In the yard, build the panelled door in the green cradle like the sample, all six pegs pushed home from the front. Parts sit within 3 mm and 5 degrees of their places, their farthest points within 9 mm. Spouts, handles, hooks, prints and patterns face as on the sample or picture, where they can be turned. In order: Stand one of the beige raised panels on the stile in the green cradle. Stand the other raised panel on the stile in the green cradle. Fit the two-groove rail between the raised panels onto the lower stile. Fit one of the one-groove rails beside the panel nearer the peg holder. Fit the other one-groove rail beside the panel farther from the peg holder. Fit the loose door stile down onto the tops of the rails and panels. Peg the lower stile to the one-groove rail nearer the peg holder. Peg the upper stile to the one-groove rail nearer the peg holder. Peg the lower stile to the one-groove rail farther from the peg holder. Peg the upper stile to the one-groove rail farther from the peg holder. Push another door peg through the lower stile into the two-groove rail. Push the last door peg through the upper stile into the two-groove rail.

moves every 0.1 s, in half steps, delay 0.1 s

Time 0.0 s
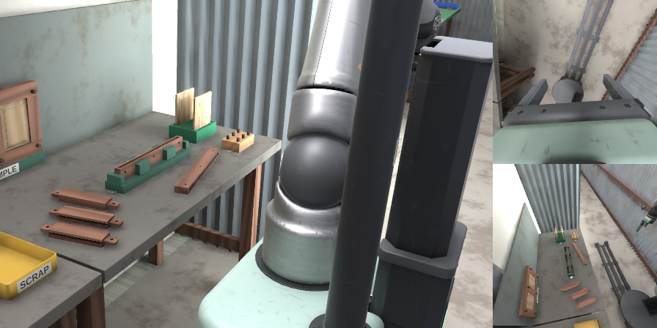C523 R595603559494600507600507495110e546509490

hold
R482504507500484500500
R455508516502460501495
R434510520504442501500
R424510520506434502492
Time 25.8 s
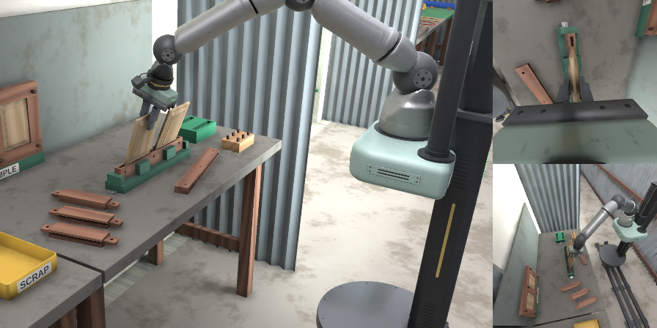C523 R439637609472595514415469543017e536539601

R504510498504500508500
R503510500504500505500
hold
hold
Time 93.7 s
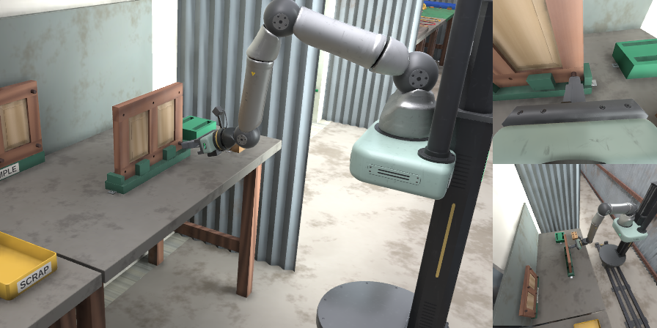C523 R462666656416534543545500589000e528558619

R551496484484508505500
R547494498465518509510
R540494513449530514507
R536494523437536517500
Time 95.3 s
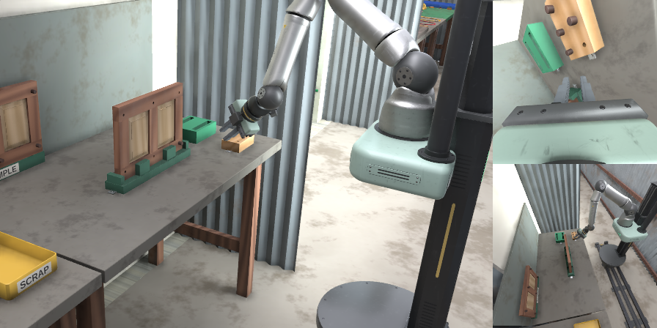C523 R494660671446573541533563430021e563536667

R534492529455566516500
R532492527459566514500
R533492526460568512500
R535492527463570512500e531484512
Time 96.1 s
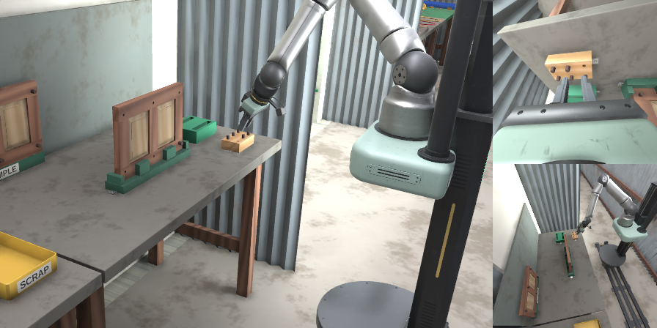C523 R510657683470589534432505427024e579532675

R501534521488522503500
R490544520494508501500
R489538514
R494526508
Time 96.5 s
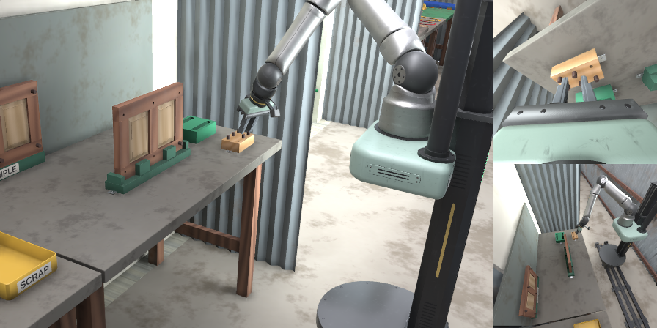C523 R509665687472591531424499435024e578539680

R496514505
hold
hold
hold
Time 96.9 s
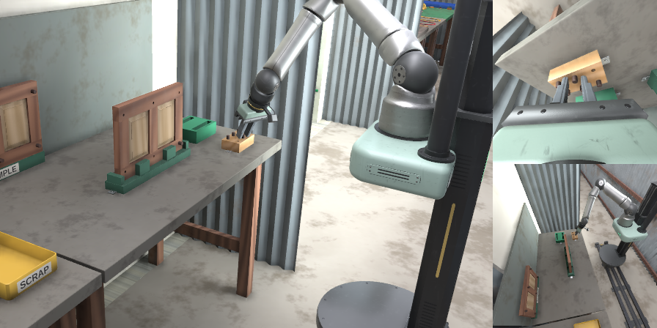C523 R508667688472591531425500434024e577541681

hold
R500500500500500500476
hold
hold
hold
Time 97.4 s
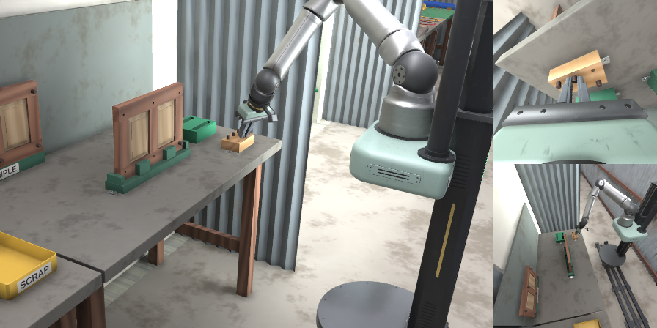C523 R508667688472591531425500434010e577541681

R500490500
R500472500
R500454497501496498500
R498442496502492497500
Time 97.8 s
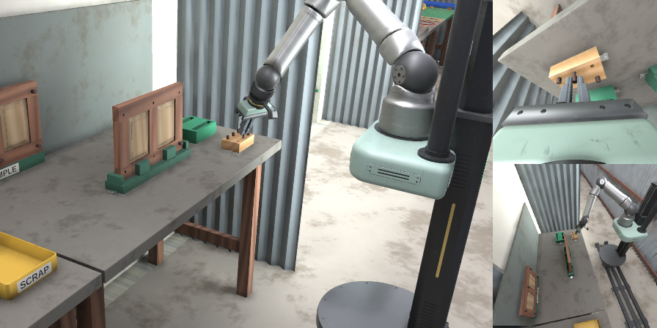C523 R508662688472591531425500433010e578536678

R491446488507474491500
R480462477512446481500e493468469
R473476469517428475500e487482475
R474478468518422473500e486488479
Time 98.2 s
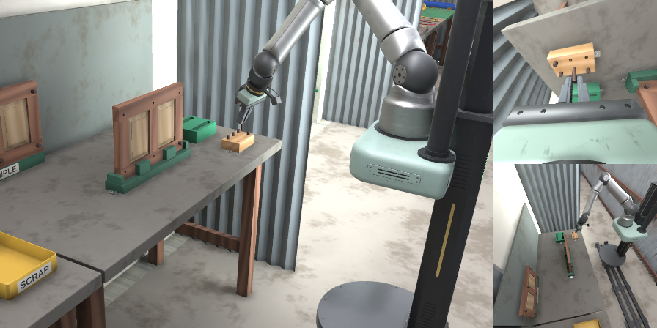C523 R504652683472592529455514412010e578528671

R473478466518422473500e489492484
R474478468520422475500e490494490
R474480468520420477500e492496491
R472478468522420482500e493494489
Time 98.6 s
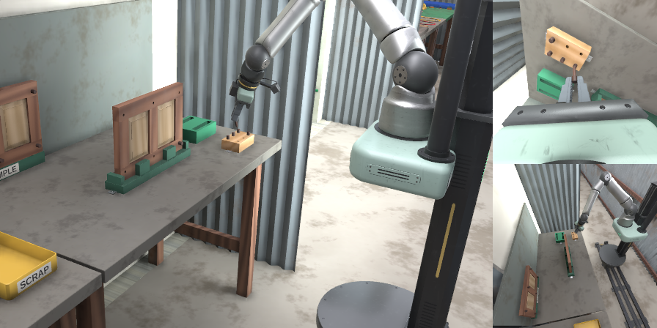C523 R499648676473593526516531406010e575527668

R470478470525420484500e493492487
R470476467528420486500e491490483
R472476468531422489500e492488478
R470476470535424491500e491486475
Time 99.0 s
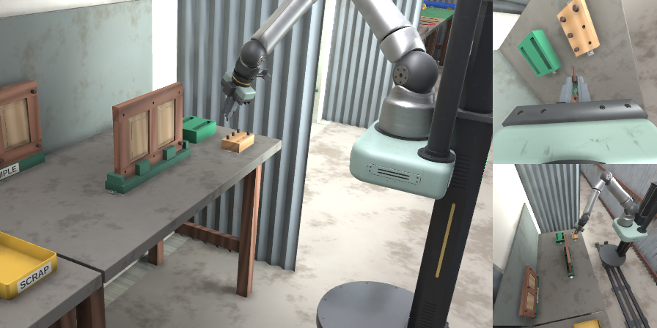C523 R492642669467590528569543442010e574525665

R468476470539426495500e488484473
R468476470542428497500e488484473
R468474470547430498500e488486473
R469474471551434499500
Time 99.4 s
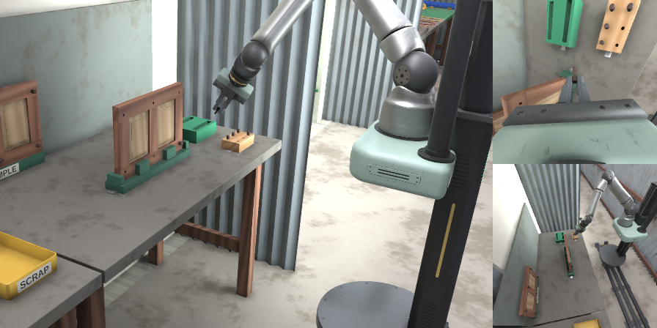C523 R484636661450580535586549511010e571521658

R468474473558440500500
R470472474563444501500
R468470473566448503500
R468470473566448503500
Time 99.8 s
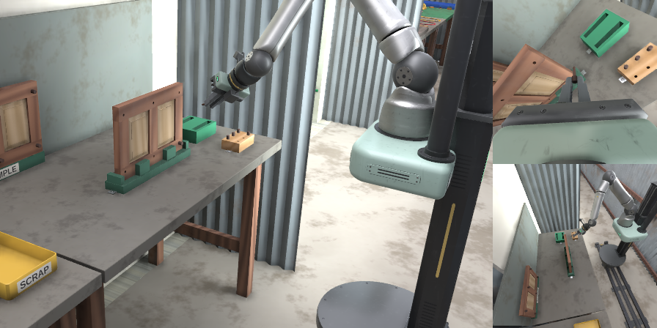C523 R478630656435563543572533560010e565521652

R466474471562450502500
R464476477556456503500
R463482489540468503500
R465492503520484503500
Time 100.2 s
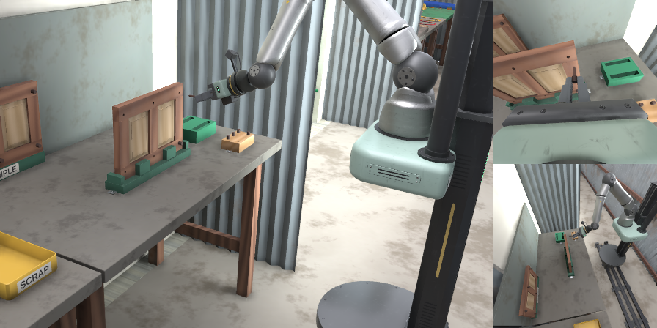C523 R470625651420543541547503588010e560523647

R474498510507496501500
hold
hold
hold
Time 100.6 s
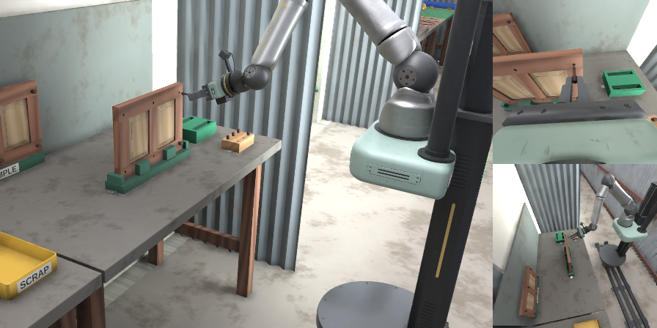C523 R467625652419542541545500589010e559524648

hold
hold
R492500504
R484500508
R481502508
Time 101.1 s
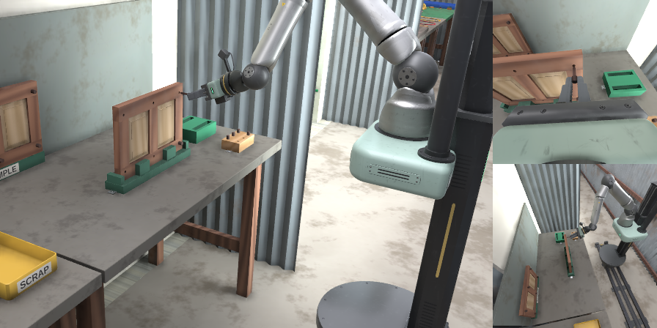C523 R465625653419542541545500589010e558524648

R484500508e497510510
R483500509e497510510
R480502510
R484502508
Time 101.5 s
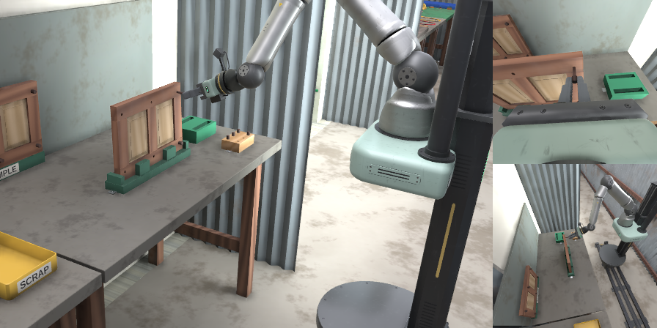C523 R462625655419542541546500589010e557526649

hold
hold
R495500504
R500500500
hold
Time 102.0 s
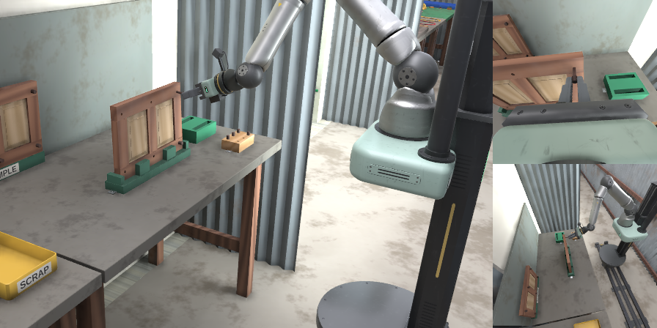C523 R462625655419542541546500589009e557526649

R497500500500500500510
R497500500500500500509
hold
hold
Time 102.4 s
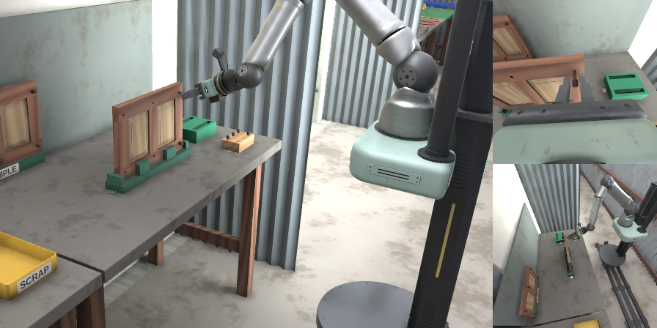C523 R462625655419542541546500589018e557526649

R503500500
R514500495
R523498490502500501500
R520500490504498508500
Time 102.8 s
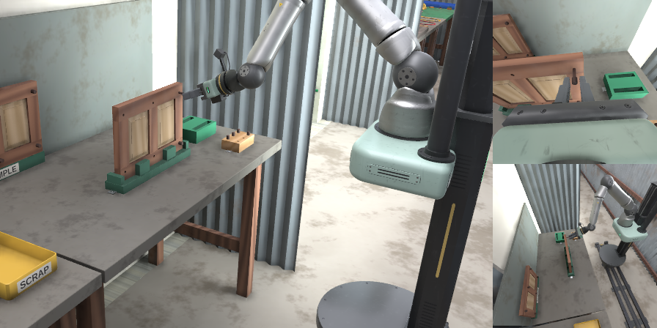C523 R465625654419542541545500589018e558525648

R513504493506498515500
R507504498504500511500
hold
hold
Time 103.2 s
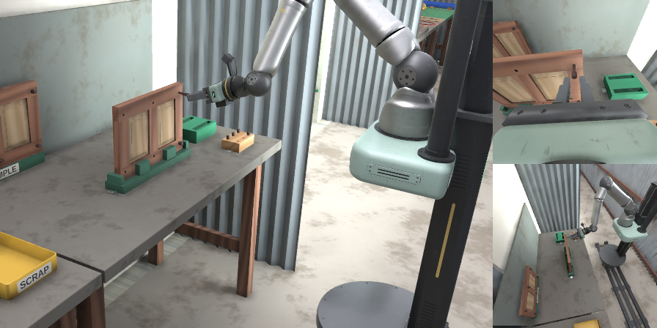C523 R466625653416535542545500589018e557527650

R500500500500500500482
hold
hold
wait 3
R499500502
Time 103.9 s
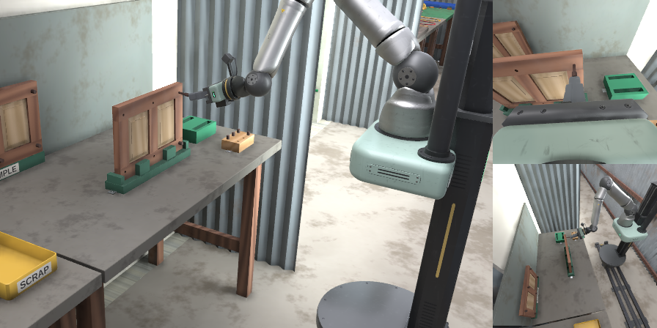C523 R466625653416535542545500589000e557527650

R489500507
R479502511
R472500514
R471498515
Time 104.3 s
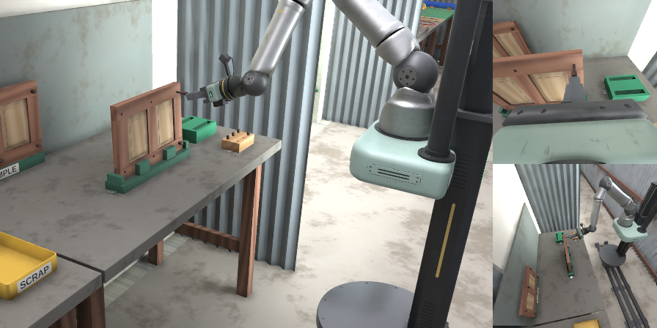C523 R464625654416535542545500589000e556528650

R465500519
R468502518
R476500514
R485500509
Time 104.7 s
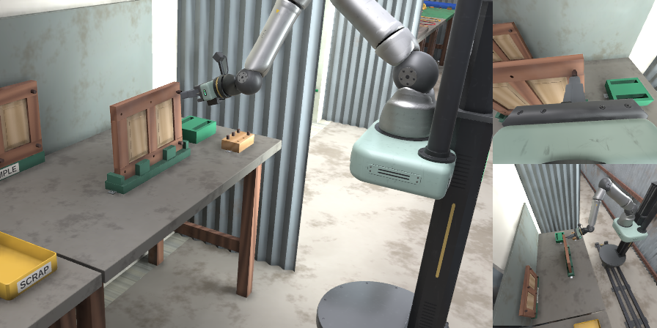C523 R459625656416535542545500589000e555530651

hold
hold
R481500511
R473500515
R477500513
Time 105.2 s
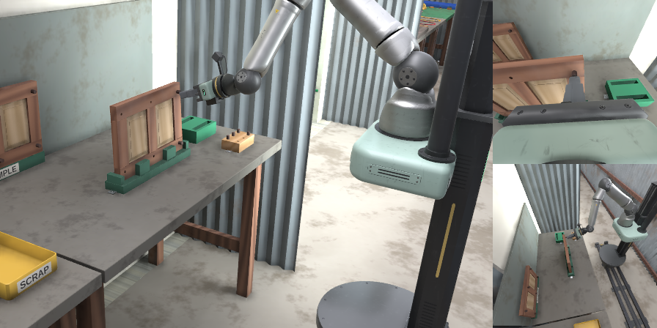C523 R458626657416535542545500589000e554530651

hold
hold
R475500516
R470500520
hold
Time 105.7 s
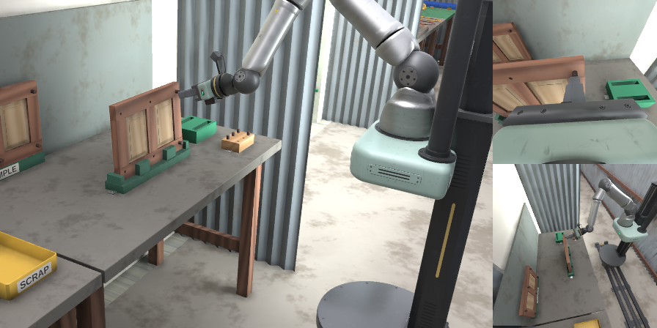C523 R458625657416535541544501590000e554530651

hold
hold
R484500511
R500500500
R520498490
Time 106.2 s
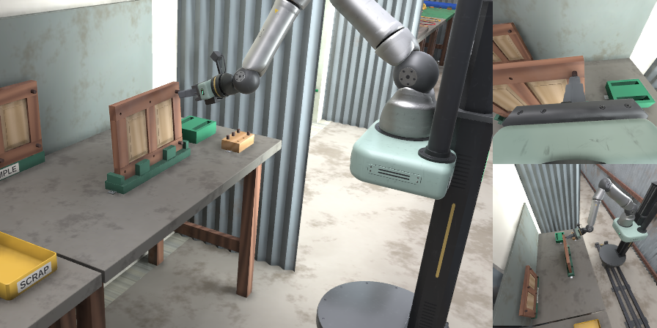C523 R459625656416535542545500589000e555530650

R541498483496502502500e513488503
R553506490478512506500e522490517
R551516509458522508510e528496532
R546522525443528512507e536502548
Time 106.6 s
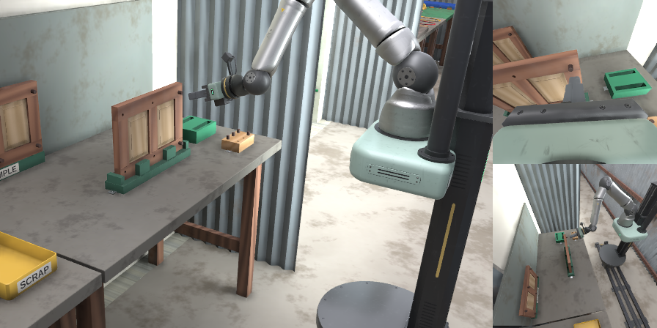C523 R469627655418539543552517584000e559528654

R546526533433532514508e543508559
R543528536431536515500e549514564
R541530535431536515500
R541528535433538514500
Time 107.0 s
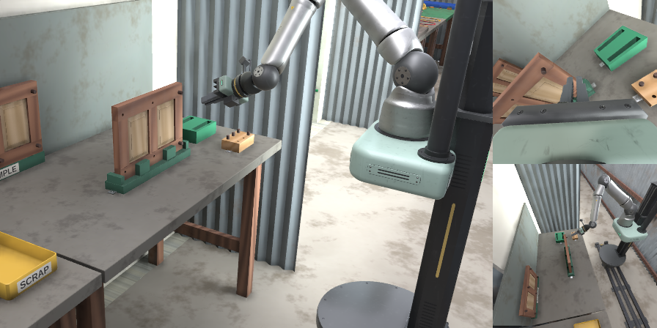C523 R478633663425552540566559547006e570531668

R543528536433542514503
R543528536435544513500
R543528536436546511504
R543528536439550511500
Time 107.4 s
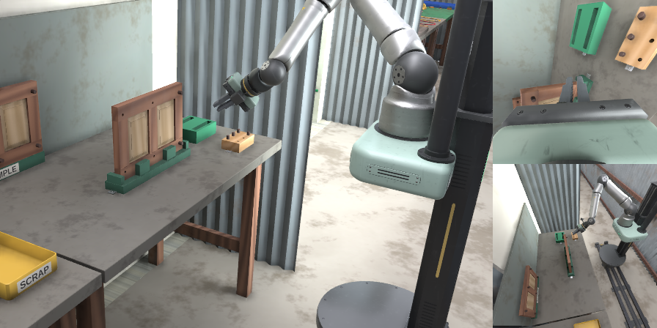C523 R488639671432564536565575488012e583536680

R543528536443552509507
R543528536444554507500
R543528536444556507505
R543526536447558507500
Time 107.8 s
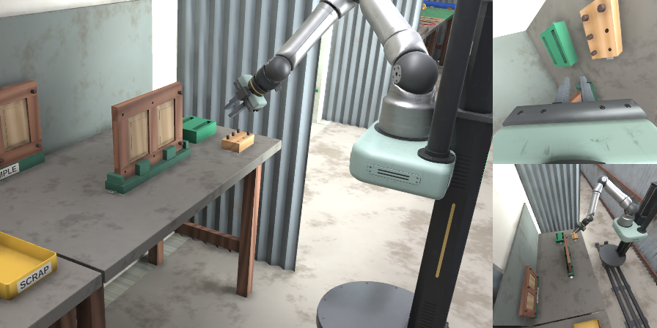C523 R498645679442575531542561433024e595543689

R543526536449560506500
R543526536454562505500e548534527
R546528535455564503500
R546528535455564503500
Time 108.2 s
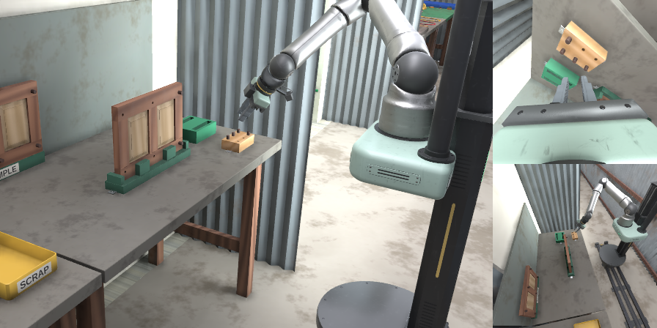C523 R508651687453584527500531405024e606550695

R541526535458564503500
R532532530463556502500
R520540526469544501500
R503546520482526501500
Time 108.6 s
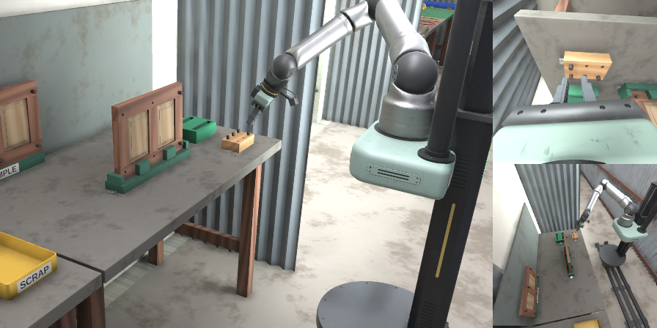C523 R515658694461590520458502409024e612557698

R487548513
R484540508e483538509
R489526507e488528506
R495512504e493512502
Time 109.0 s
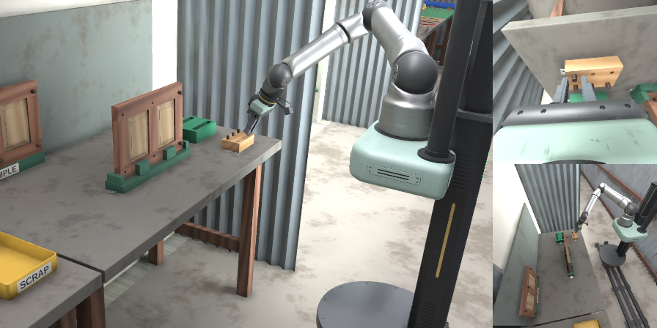C523 R512667696462591519455500411024e609565700

Re497502500
hold
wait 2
R500500500500500500476
hold
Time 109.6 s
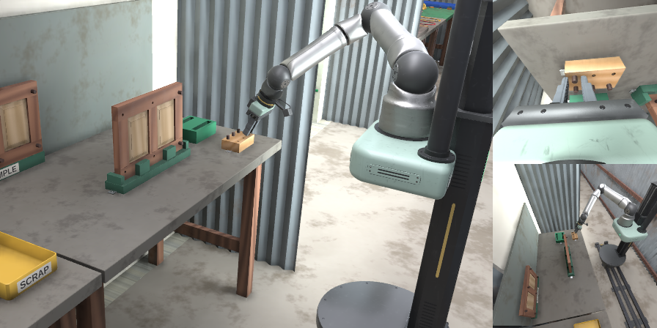C523 R512667696462590519455500411013e609565700

hold
hold
R500490500
R500472500
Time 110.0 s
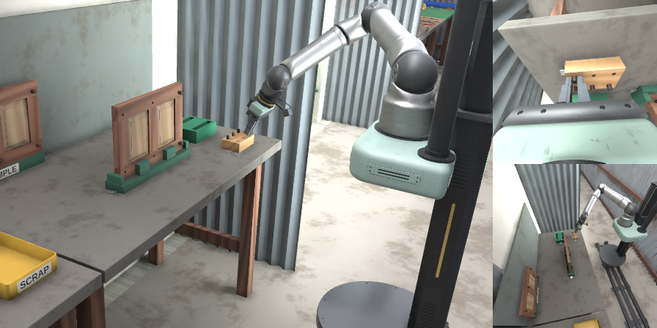C523 R512667696462590519455500411010e609565700

R498456496501498498500
R495446491503494500500
R479454468513478500500e489468489
R456482436528452499500e453486489
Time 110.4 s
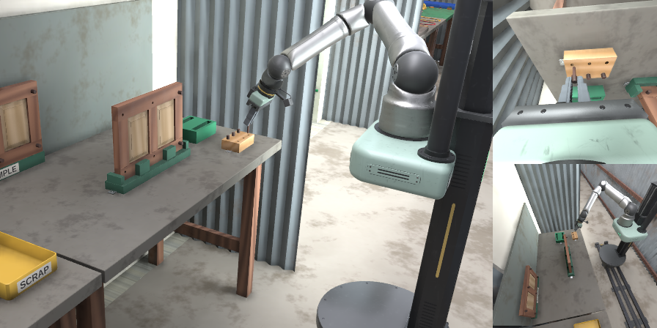C523 R510656693461590520462504407010e609556698

R439500412540436498500e421494484
R435498401546432495500e409490477
R434494399549430495500e399488467
R433492400551432494500e395486456
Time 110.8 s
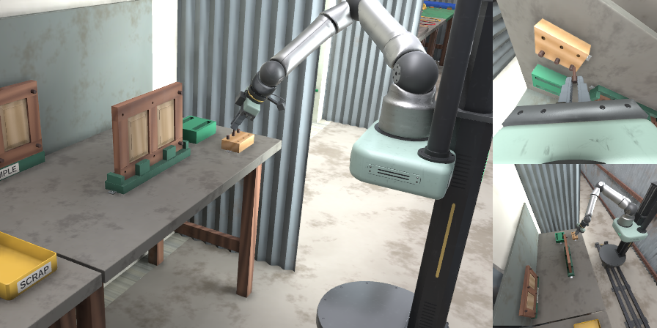C523 R496656672451583527513537408010e589554693

R435490401551434494500
R435488401552436492500
R434488399556438490500
R433488400559440490500
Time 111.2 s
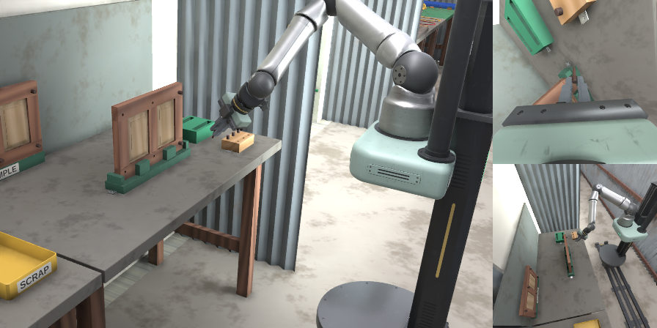C523 R479653647440573533558568455010e565550677

R435494401560442488500e404490405
R436502403561444487500
R437512401562448485500
R437520401565450485500
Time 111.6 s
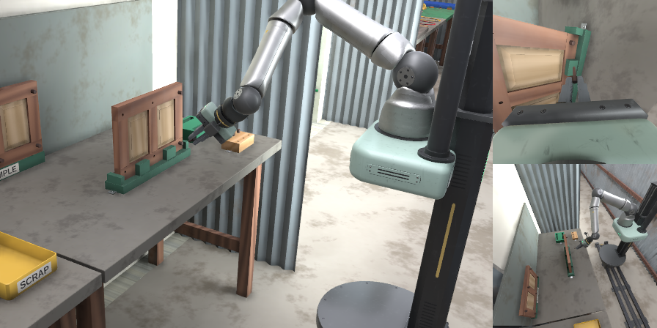C523 R466653628433564538572569510010e544549654

R438528404566452483500e426534377
R438530404569454483500e437544378
R441532404569454483500e447552378
R439534402568454484500
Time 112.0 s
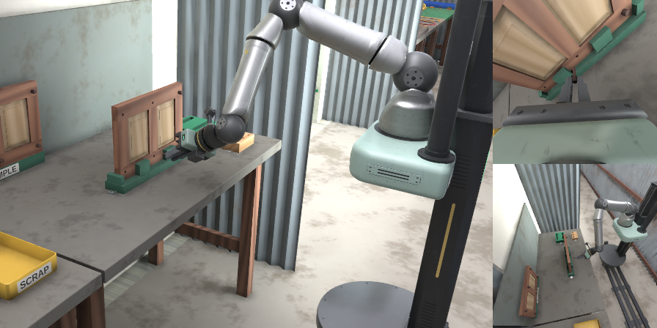C523 R451661603425550543563533571010e529558626

R440532414562458485500
R445526430551466486500
R453516459535476491500
R460508489516488495500
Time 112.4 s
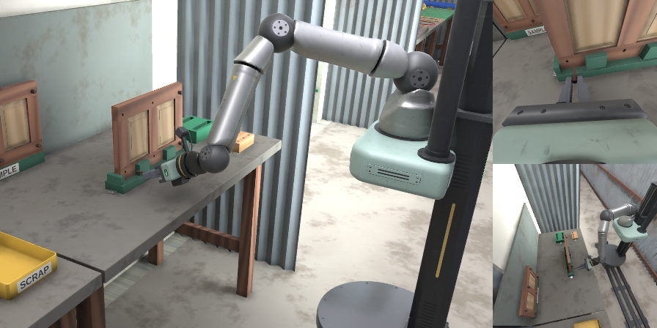C523 R440666591420543541547502588010e525568606

R472504506504496498500
hold
R498500503
hold
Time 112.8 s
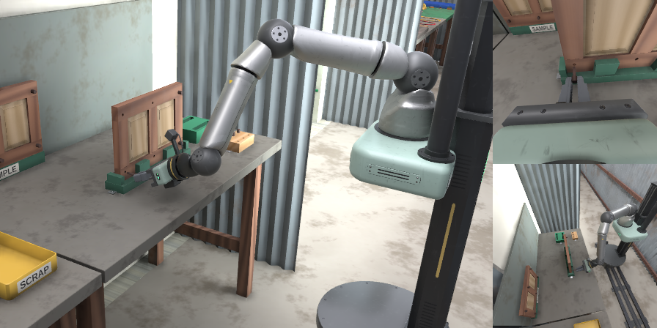C523 R437666592419543541545500589010e524569606

hold
hold
R495500504
R488500509e497510510
R485500509
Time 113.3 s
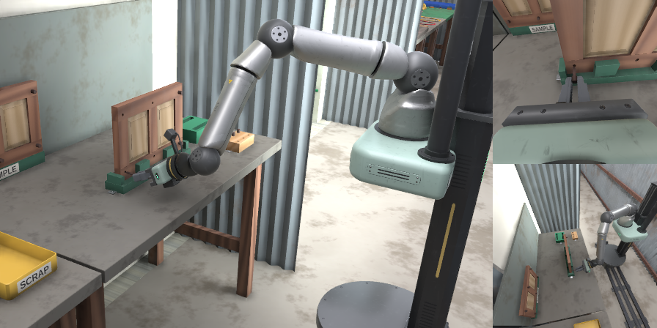C523 R435666593419543541545500589010e524570607

R487500507
R486500505
R481500508
hold
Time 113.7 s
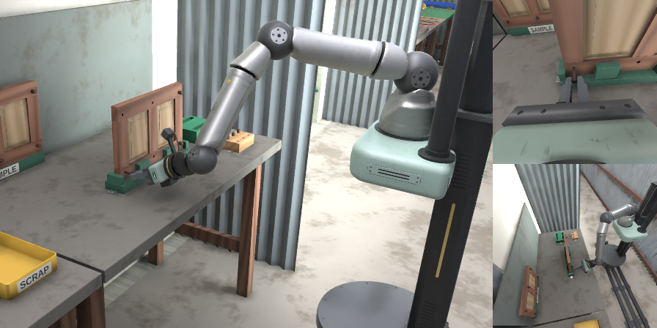C523 R434666593420543541546500589010e524571607

hold
R492500504
R497498500
R500498500
R500498500502500501510
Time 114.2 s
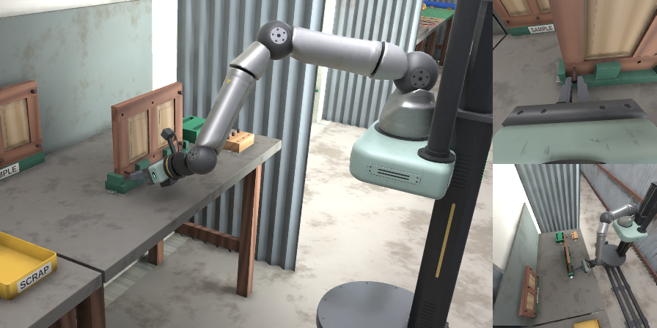C523 R434666593420543541545500589010e524570607

R500498500502500501509
hold
hold
R503502500
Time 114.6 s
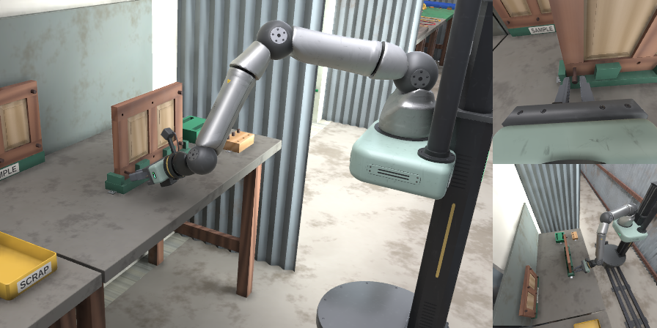C523 R434666593419543541545500589019e524570607

R513502493
R525500487
R523502487504500508500
R512504494508500516500
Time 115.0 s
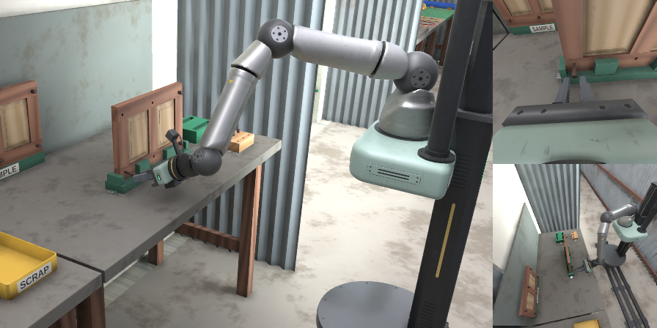C523 R438666591418540541545500589019e524570605

R507504498506500512500
hold
hold
R500500500500500500481
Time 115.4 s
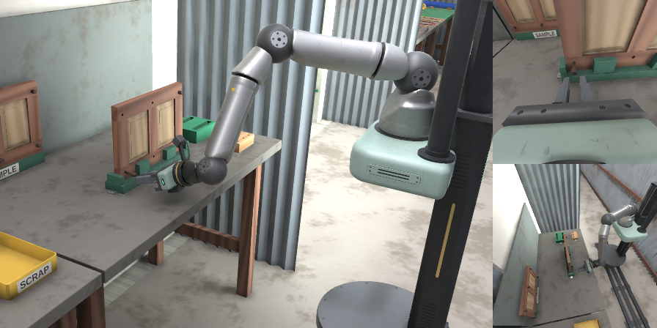C523 R439666591416534542545500589019e524572603

R500500500
hold
hold
R497500500
R488500506
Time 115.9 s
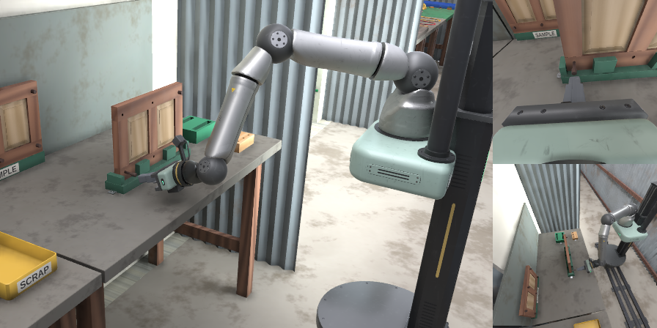C523 R439666591416534542545500589000e524572603

R479500511
R473502515
R473500515e496516512
R466498521
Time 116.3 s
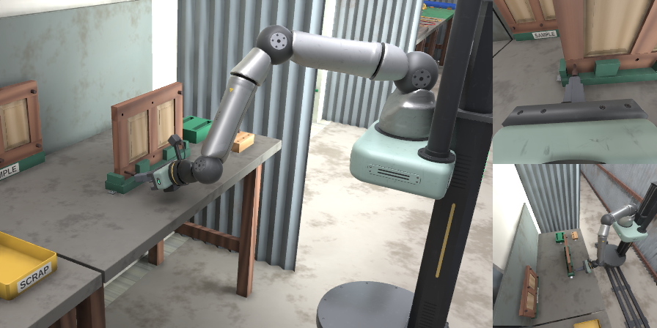C523 R436667591416535542545500590000e524574604

R461496528
R466496527
hold
hold
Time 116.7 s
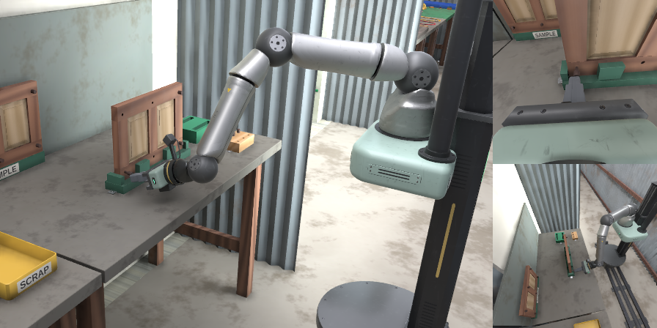C523 R433667592416536541544500590000e524575604

R471494528
R463494535
R459492539
R456490544
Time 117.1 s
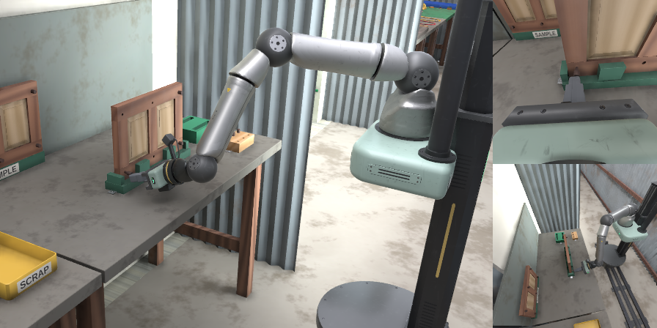C523 R432667592416536541544500590000e523575605

R461492541
hold
hold
R481496518
